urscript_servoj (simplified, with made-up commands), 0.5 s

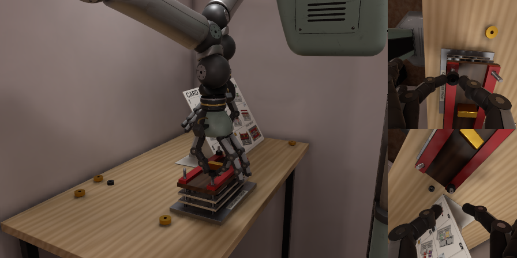R joints 95 28 -119 129 -72 -17 144, 371 -150 981, 8 -8 -99, 72 70 0, 31, tips 0 -25 145, 23 102 129, 0 23 146, -23 100 131. L joints 86 10 -119 125 -68 -19 21, 293 49 936, -1 2 -100, 100 -2 -1, 15, tips 0 18 145, 23 -80 144, 0 -15 146, -23 -80 144. Torso joints 880. Base. Camera -42 741 1250, 47 -84 -27, -88 -48 -2
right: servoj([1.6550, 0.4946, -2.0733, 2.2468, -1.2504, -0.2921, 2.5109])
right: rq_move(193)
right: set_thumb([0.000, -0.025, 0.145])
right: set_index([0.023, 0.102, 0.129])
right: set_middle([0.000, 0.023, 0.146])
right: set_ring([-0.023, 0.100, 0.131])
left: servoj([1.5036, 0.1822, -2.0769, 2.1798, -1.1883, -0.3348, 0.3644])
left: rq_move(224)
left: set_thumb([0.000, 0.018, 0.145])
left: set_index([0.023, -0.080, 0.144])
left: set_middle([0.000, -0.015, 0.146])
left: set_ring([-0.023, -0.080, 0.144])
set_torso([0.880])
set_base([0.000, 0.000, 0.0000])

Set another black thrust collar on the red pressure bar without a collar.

right: rq_move(192)
right: set_thumb([0.000, -0.026, 0.145])
right: set_middle([0.000, 0.024, 0.146])
right: set_ring([-0.023, 0.103, 0.129])
left: servoj([1.4693, 0.1787, -2.1005, 2.1427, -1.1672, -0.3654, 0.3310])
left: rq_move(254)
left: set_thumb([0.000, 0.014, 0.143])
left: set_middle([0.000, -0.007, 0.143])
set_base([0.000, 0.000, 0.0001])
